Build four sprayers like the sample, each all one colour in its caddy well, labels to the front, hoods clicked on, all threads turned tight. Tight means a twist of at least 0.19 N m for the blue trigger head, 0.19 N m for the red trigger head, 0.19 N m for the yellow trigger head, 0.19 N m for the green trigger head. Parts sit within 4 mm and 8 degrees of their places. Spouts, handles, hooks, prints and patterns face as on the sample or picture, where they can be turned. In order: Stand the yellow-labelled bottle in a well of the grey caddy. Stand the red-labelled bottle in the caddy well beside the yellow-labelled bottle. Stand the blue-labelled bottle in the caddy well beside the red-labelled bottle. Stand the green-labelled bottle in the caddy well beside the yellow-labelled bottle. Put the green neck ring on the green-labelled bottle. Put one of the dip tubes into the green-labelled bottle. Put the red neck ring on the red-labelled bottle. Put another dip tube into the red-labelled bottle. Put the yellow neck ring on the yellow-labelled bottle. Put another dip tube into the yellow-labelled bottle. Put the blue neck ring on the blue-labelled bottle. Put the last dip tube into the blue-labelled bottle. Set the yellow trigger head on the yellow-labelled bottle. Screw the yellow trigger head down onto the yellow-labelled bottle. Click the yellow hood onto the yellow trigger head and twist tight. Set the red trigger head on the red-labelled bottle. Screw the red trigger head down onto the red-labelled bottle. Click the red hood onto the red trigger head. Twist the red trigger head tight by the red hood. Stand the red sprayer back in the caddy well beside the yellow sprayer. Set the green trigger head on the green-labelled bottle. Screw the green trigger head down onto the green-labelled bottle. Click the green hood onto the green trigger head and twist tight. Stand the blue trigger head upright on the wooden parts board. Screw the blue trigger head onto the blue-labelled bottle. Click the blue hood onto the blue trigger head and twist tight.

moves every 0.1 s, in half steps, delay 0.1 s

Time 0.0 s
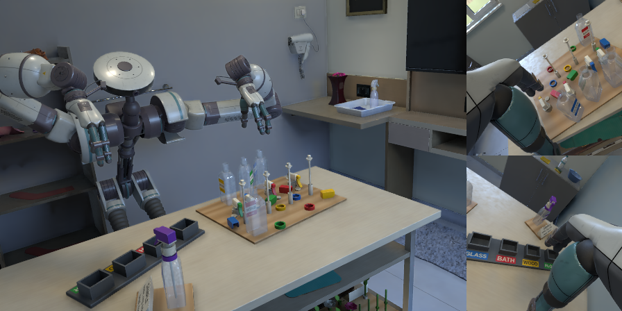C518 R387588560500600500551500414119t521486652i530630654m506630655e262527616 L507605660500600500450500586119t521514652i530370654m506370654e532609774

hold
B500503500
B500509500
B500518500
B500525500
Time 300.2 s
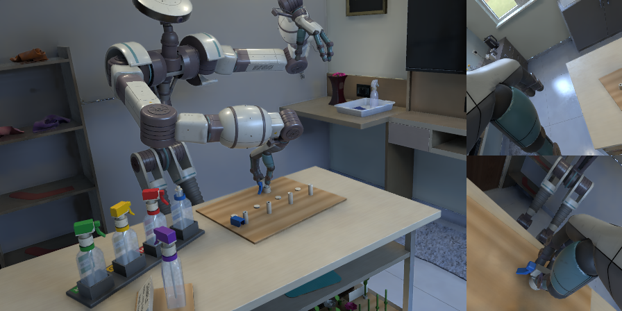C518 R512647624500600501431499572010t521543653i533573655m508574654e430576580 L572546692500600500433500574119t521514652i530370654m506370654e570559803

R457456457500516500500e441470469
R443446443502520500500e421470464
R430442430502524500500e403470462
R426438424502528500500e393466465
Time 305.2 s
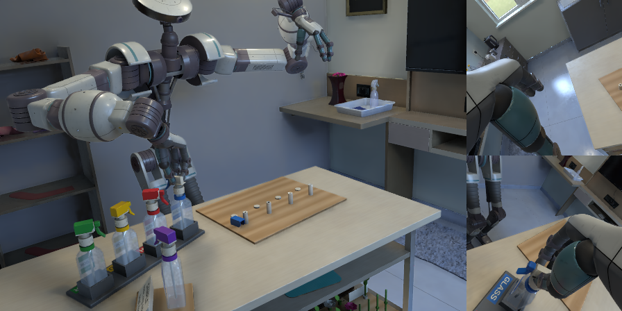C518 R442610555501600505552495585010t521544653i533573655m508574654e335553575 L572546692500600500433500574119t521514652i530370654m506370654e570559803

hold
hold
hold
hold
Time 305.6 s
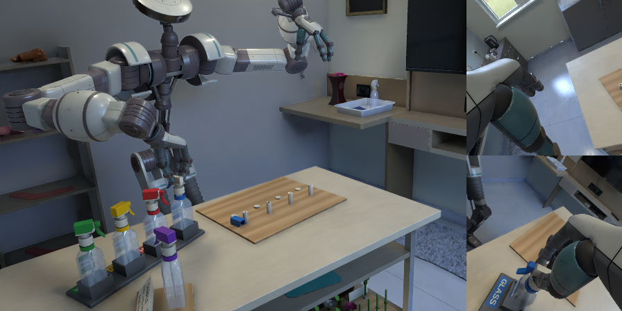C518 R442610555502600505561494579010t521544653i533573655m508574654e330553578 L572546692500600500433500574119t521514652i530370654m506370654e570559803

R500502502t503524492i498485495m499488495
R502500504t501508498i499495499m500496499
R498500506498500500500t500499500i500501500m501500500
R494500510496500502500m500501500e486486506
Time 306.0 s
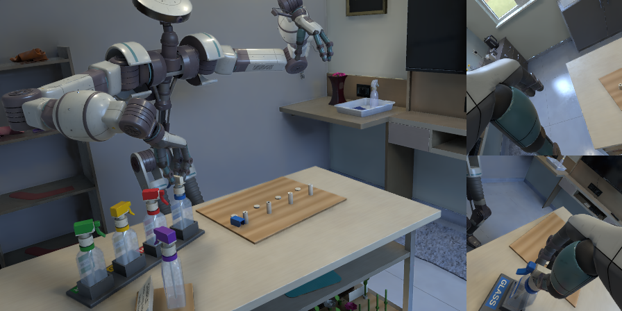C518 R442610556502600505561494579012t521542653i533573655m508575654e330553578 L572546692500600500433500574119t521514652i530370654m506370654e570559803

R488500512494500502500e484488508
R486502514t500500499i500501500m500501500
R486502520496500500500t500498500i500503500m500503500
R489504526496500502500t500493500i500508500m500508500
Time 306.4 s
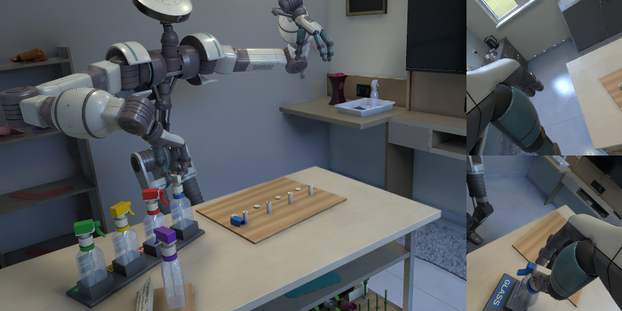C518 R440610558501600502561498579015t521540653i533575655m509577654e327551579 L572546692500600500433500574119t521514652i530370654m506370654e570558803

R501500538t501490500i500510499m500510499
R517500546t501488500i500511499m500511500
R535500547t501487500i500510500m500510500
R549502541500500500500t501487500i500509501m500509501
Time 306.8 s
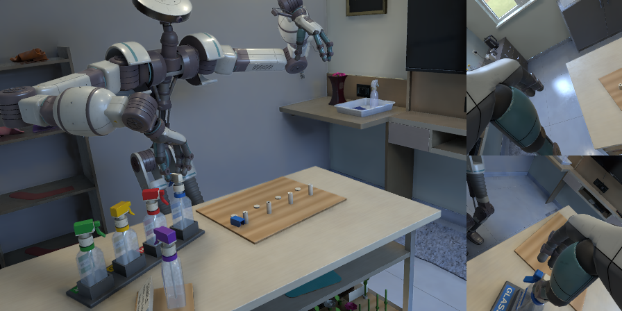C518 R441610566500600500561500579040t521528653i533587654m509589654e325551580 L572546692500600500433500574119t521514652i530370654m506370654e570558803

R561500524t501490500i500506500m500505500
R566500504t500495500m500501500e551506475
R561500480t499501500e555502475
R549502463t499505500e549502479
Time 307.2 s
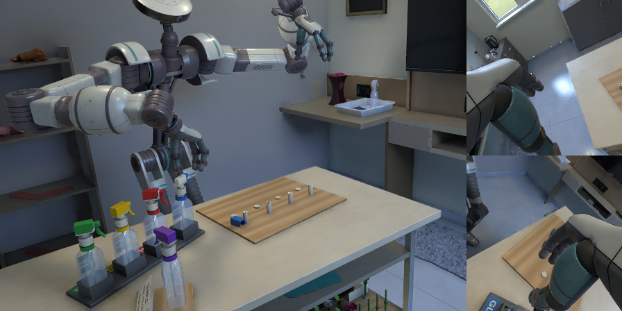C518 R453610570500600500561500579058t522516653i533594654m509595654e333553576 L572546692500600500433500574119t522514652i530370654m506370654e570558803

R531500449t499505500
R512502440t499504500
R490500440t499503500
R471502445
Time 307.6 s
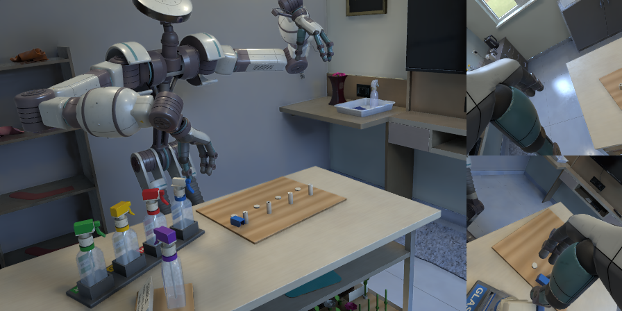C518 R459610559500600500561499579052t522522653i533595654m509594654e342553573 L572546692500600500433500574119t521514652i530370654m506370654e570559803

R455502459
R445500475t500499500
R440500496t500498500
R440500514e445488523
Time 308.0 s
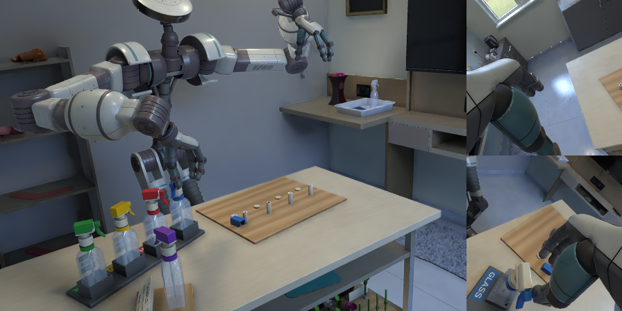C518 R449611551501600500561499579051t521523653i533595654m509594654e338554574 L572546692500600500433500574119t521514652i530370654m506370654e570559803

R449502535e445484525
R463500549t501499500
R485500558500500500500
R502502560
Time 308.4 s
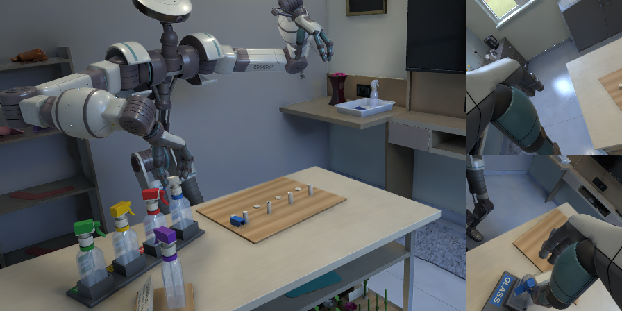C518 R439611559501600500561500579053t521521653i533595654m509594654e327551579 L572546692500600500433500574119t521514652i530370654m506370654e570558803

R523502555
R539500547
R555500529
R562500512
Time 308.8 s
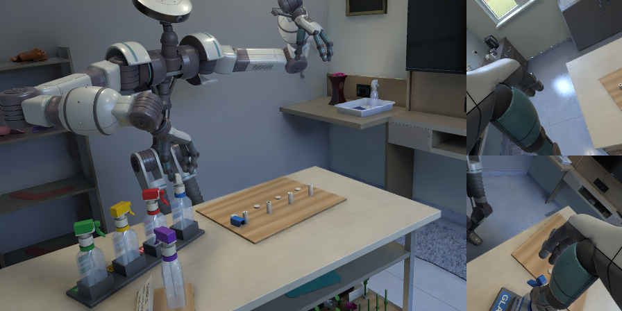C518 R445611570501600500561500579054t522520653i533595654m509594654e326551580 L572546692500600500433500574119t521514652i530370654m506370654e570558803

R562502490t500502500e557506473
R553500471t500501500e551502477
R537500461
R519498460t499500500
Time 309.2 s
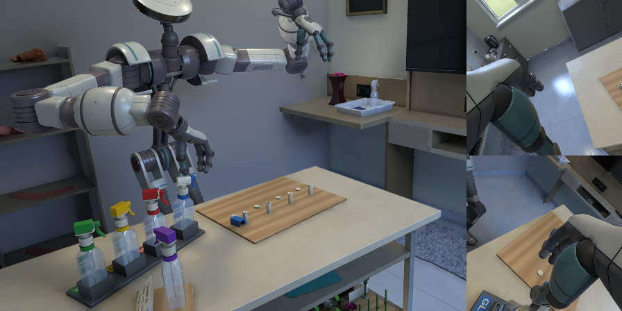C518 R457611567501600500561500579052t522522653i533595654m509594654e337553574 L572546692500600500433500574119t521514652i530370654m506370654e570559803

R507498478
R502492498
R500482510
R498472512
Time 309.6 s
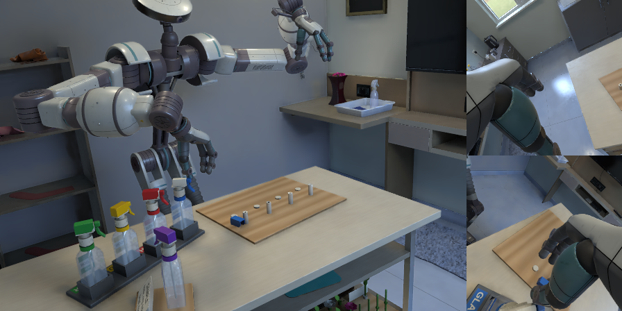C518 R459610563501600500561499579052t522522653i533595654m509594654e341554573 L572546692500600500433500574119t521514652i530370654m506370654e570559803

R494470508
R490476506
R492486502
hold
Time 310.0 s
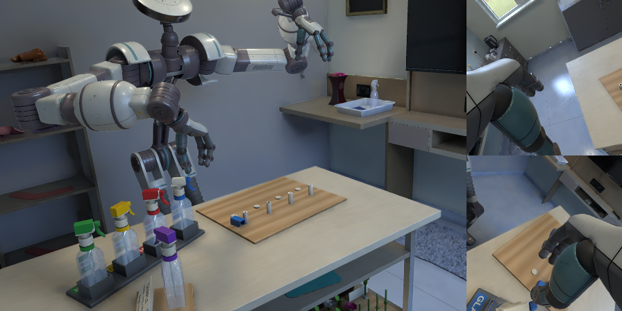C518 R457605565501600500561500579052t522522653i533595654m509594654e339552574 L572546692500600500433500574119t521514652i530370654m506370654e570559803

R500500500
hold
hold
Re502482498
Re500468498
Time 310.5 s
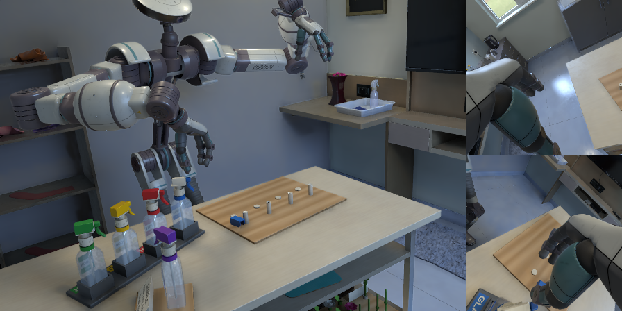C518 R457604565501600500561500579052t522522653i533595654m509594654e339552574 L572546692500600500433500574119t521514652i530370654m506370654e570559803

Re500464498
Re498468500
Re500468500
Re500466500
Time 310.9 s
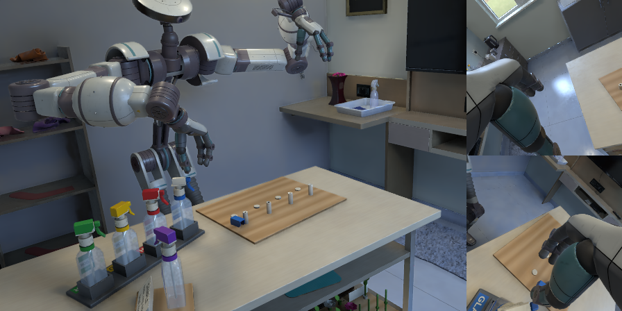C518 R457604565501600500561500579052t522522653i533595654m509594654e339545573 L572546692500600500433500574119t521514652i530370654m506370654e570559803

Re500468500
Re502468500
R500496500e504466500
Re506466500
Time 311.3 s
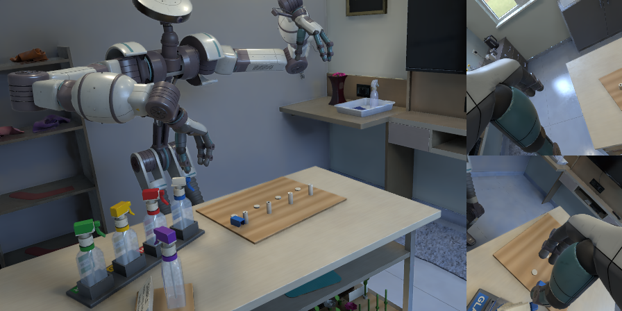C518 R457604565501600500561499579052t522522653i533595654m509594654e339538573 L572546692500600500433500574119t521514652i530370654m506370654e570559803

Re502466502
Re504464502
Re510464500
R498500498e506464502
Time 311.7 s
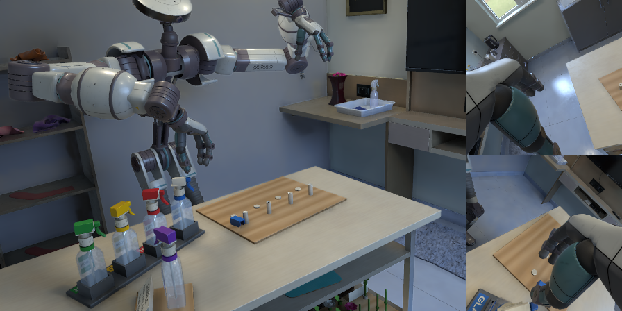C518 R457604565501600500561499579052t522522653i533595654m509594654e340531574 L572546692500600500433500574119t521514652i530370654m506370654e570558803

Re508464502
Re510462502
Re512462502
Re512460502
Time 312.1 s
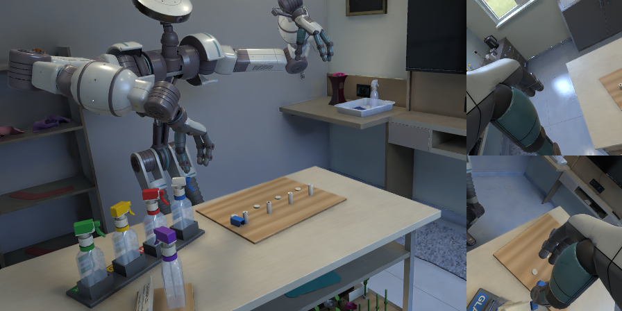C518 R457604565501600500561499579052t522522653i533595654m509594654e342523574 L572546692500600500433500574119t521514652i530370654m506370654e570559803

Re514458504 Le500498502
Re514470502
hold
hold
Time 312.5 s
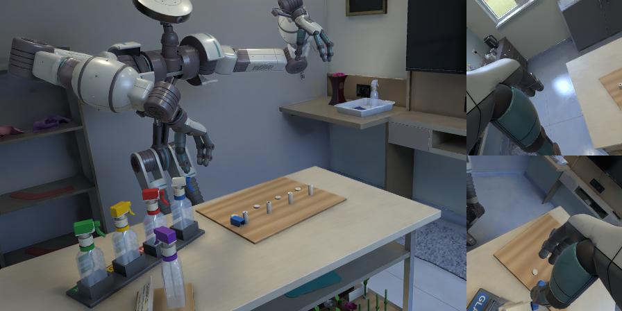C518 R457604565501600500561499579052t522522653i533595654m509594654e344516575 L572546692500600500433500574119t521514652i530370654m506370654e570558803

hold
hold
hold
R520506499500502500500t500502500i500498500m500498500e516506492
R544518497500504500500t500501500i501500500m501500500e532520483
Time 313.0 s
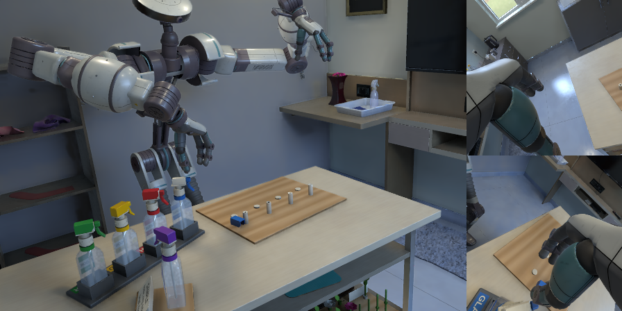C518 R457604565501600500561499579052t522522653i533595654m509594654e345515575 L572546692500600500433500574119t521514652i530370654m506370654e570558803

R566540496500506500500t500508499i500497500m500497499e551544475 Le502508496
R578562494500508500500t500501500i500499500m500499500e561562472
R588576490500508498500t500501500
R590590494500508498500t500509499i500495500m500495500
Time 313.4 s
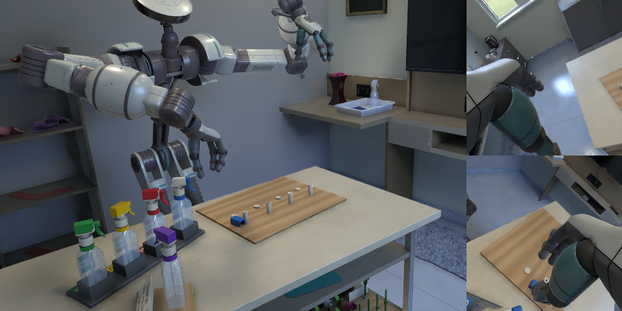C518 R469611564500600500564499577045t522527653i533592654m509592654e354523570 L572546692500600500433500574119t521514652i530370654m506370654e570559802

R590598496500510498500t500499500i500499500m500499500e597538480
R590596494498510498500t500501500i500499500m500499500e596544484
R580594494498508498500t500495501e576564490
R566586496498506498500e564568494
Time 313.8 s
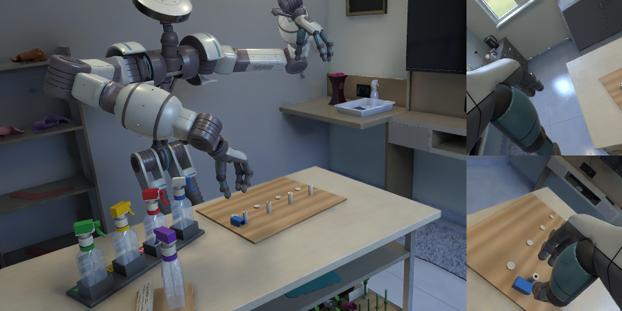C518 R488631563500600501569499572042t522528653i534590654m509590654e375532566 L572546692500600500433500574119t521514652i530370654m506370654e570559802

R544568495498504498500
R526552497
R510528498498502498500
hold
